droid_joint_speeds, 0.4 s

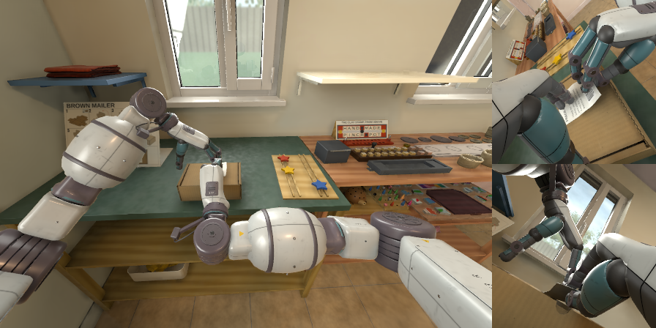R joints 98 25 -87 119 -40 -92 85, 757 77 96, 91 -1 -42, 42 0 91, 0, tips 21 48 153, 30 63 155, 6 67 154. L joints 95 32 -34 92 79 -94 -44, 815 145 99, 15 5 -99, -10 99 4, 116, tips 22 10 153, 30 -126 154, 6 -126 154. Torso joints 275. Base. Head -3 33. Camera 268 -5 444, 84 -5 -54, -5 -100 0

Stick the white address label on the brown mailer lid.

[0.00, 0.00, 0.00, -0.01, 0.01, 0.01, 0.01, 1.00, 0.000, 0.000, 0.000, 0.000, 0.000, 0.000, 0.000, 0.000, 0.000, -0.03, 0.01, -0.09, -0.01, -0.11, 0.00, -0.02, 0.03, 0.000, 0.000, 0.000, 0.000, 0.000, 0.000, 0.000, 0.000, 0.000, -0.001, 0.000, 0.000, 0.000, 0.00, 0.00]
